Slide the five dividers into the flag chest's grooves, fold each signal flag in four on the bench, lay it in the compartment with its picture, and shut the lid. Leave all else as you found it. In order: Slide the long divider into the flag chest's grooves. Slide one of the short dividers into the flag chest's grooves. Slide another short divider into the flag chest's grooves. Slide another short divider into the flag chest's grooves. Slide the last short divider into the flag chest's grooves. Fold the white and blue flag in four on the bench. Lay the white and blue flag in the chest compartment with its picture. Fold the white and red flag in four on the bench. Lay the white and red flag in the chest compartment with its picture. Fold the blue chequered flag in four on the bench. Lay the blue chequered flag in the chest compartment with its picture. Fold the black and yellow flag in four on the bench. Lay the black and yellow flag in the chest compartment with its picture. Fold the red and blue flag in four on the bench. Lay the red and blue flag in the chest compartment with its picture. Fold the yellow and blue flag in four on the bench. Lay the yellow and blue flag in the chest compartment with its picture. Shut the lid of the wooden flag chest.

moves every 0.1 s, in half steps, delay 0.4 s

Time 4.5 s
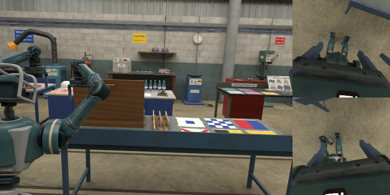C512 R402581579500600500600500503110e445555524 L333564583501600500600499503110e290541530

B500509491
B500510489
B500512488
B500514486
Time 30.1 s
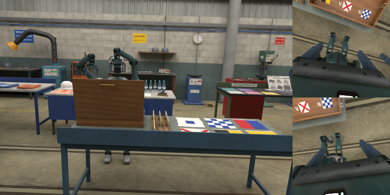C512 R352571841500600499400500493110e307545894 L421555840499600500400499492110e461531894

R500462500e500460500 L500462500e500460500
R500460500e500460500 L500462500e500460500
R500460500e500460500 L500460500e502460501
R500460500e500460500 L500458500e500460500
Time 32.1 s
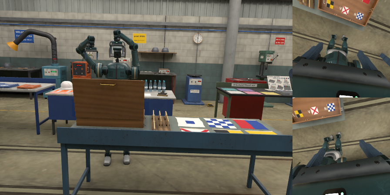C512 R352528841500600499400500493110e307503893 L421511840499600500400499492110e461489894

L498500499
L492504498501500503500
L484510497503502508500
L474516494505504513500
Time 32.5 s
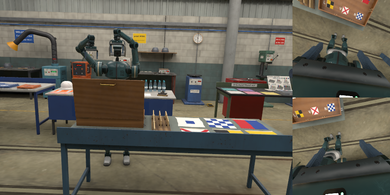C512 R352526841500600499400500493110e307500893 L421510840499600500400499492110e462486895

L463520493508504520500
L453524495511502523500e518510469
L445524498513502528500e523514462
L437522502516502532500e524516460
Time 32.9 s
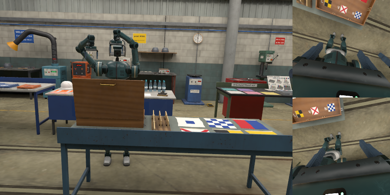C512 R352526841500600499400500493110e307500893 L419511839495600501400495493110e462486894

L429518508519500538500e524520456
L422510513525496544500e527524453
L418500518531494546500e530530448
L421484521535492551500e533536445
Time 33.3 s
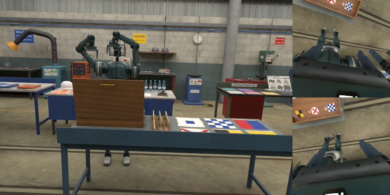C512 R352526841500600499400500493110e307500893 L408516838477597510403477494110e465488888

L426466524543490554500e538542445
L434446526551486556500e540550441
L444426519561482557500e542556441
L462410506574480554500e543564443
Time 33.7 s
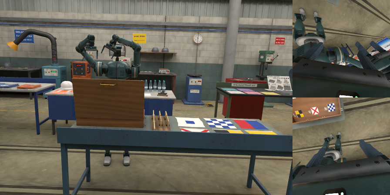C512 R352526841500600499400500493110e307500893 L391518841447581526415449484110e471494878

L482400491585478550500e544570446
L501398471596478545500e544578450
L522402451605480540500e543580457
L540414431611486536500e543584461
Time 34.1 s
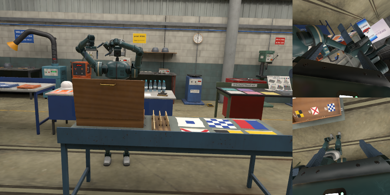C512 R352526841500600499400500493110e307500893 L377505845417538542445433451110e479504866

L559428411618490533500e544588468
L574450394621496530500e542594474
L587474386621502530500e541600480
L595502384621506530500e541598489
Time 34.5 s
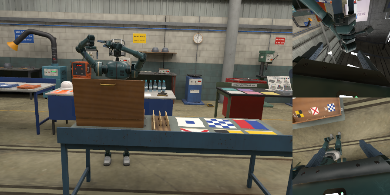C512 R352526841500600499400500493110e307500893 L379484837408479533473472408110e489519856

L600532386620510527500e541600498
L600558395618512527500
L598580408616514527500e539594517
L591602428611516528500e538594523
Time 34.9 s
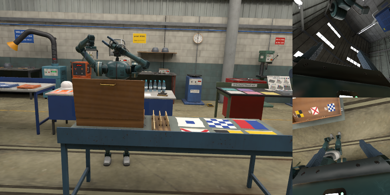C512 R352526841500600499400500493110e307500893 L399476811420442487470558425110e501544850

L583616449608516526500e535586528
L579624470604516524500e536578535
L571632492599514520500e535574542
L565638512597512516500e534566545
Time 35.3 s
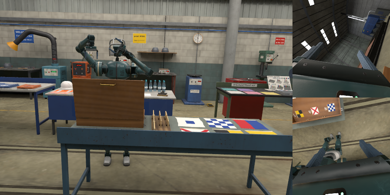C512 R352526841500600499400500493110e307500893 L418490794428451451451586487110e508559852

L562640524590508511500e534556550
L569652523589500504500e539548557
L582664515587488496500e544532561
L600680509587476487500e545518562
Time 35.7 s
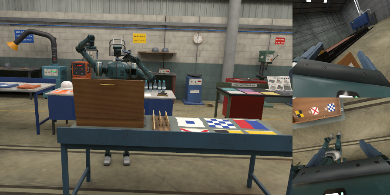C512 R352526841500600500400500493110e307500893 L435518790428484433438558553110e515577860

L622688510585466477500e548504566
L639686521582460473500e548492566
L647672536578456471500e544484564
L647652554574456472500e540478560
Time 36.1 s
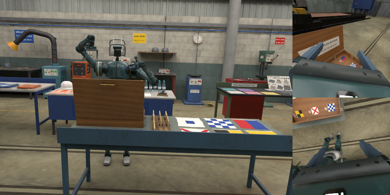C512 R352526841500600500400500493110e307500893 L452553795431527433433511574110e524588873

L641624567565458472500e534474554
L629598574558460473500e527478549
L616578577553462474500
L602560574544466477500
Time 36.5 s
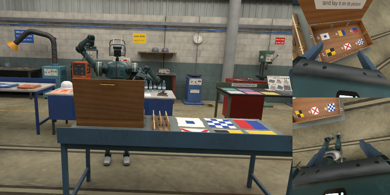C512 R352526841500600500400500493110e307500893 L485594805462579451411484544110e535586891

L587544569538470481500
L569530560531476482500
L556520550525480485500
L540512537519486489500
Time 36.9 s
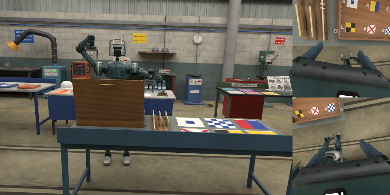C512 R352526841500600499400500493110e307500893 L507610820484596476402487515110e540582899

L525508526512492493500
L513504511506496496500
hold
L500500500
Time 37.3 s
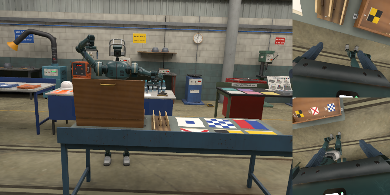C512 R352526841500600500400500493110e307500893 L521616833497600496400497496110e542577905

hold
hold
hold
R503500499499502497500
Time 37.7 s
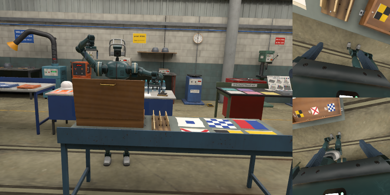C512 R352526841500600500400500493110e307500893 L523617836500600500400500493110e543576906

R505502498499506493500
R505502498498508486500
R508502497496512480500
R512502497497518474500
R518500495498522468500e478516518
R522496495499526462500
